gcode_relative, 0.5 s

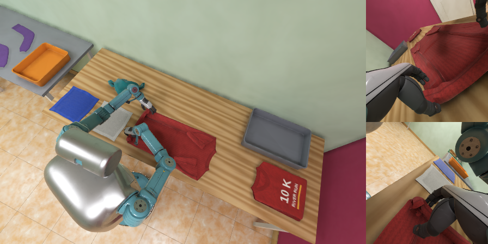R 325 191 38, 2 -4 -100, -29 96 -4, 62, tips 15 8 124, 21 85 126, 4 86 125. L 550 265 38, 2 -4 -100, -30 95 -4, 63, tips 15 -8 124, 21 -86 125, 4 -86 125. Base. Camera 148 -334 1296, 37 24 -90, 68 -73 8

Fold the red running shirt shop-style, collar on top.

T1 G91 G1 X2.9 Y-10.0 Z3.1 A1.3 B0.6 C0.0 S62.3
T2 G91 G1 X2.9 Y-10.3 Z3.1 A1.1 B0.4 C0.0 S63.4
